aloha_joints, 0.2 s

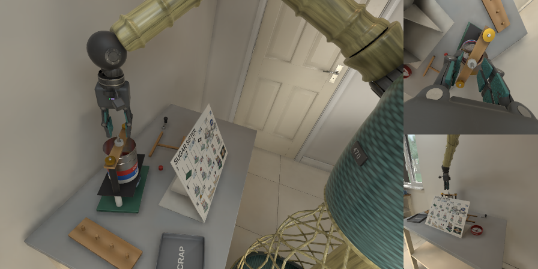R joints 117 15 45 88 -57 -58 115, 815 -19 323, 0 0 -100, 89 46 0, 42. Torso joints 795. Base. Camera 488 408 720, 12 -78 -61, -96 -26 14
[2.047, 0.259, 0.780, 1.530, -0.989, -1.010, 2.006, 0.37, 0.795, 0.000, 0.000, 0.000]

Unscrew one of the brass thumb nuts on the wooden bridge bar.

[2.052, 0.175, 0.764, 1.509, -0.942, -0.974, 2.268, 0.37, 0.793, 0.000, 0.000, 0.000]
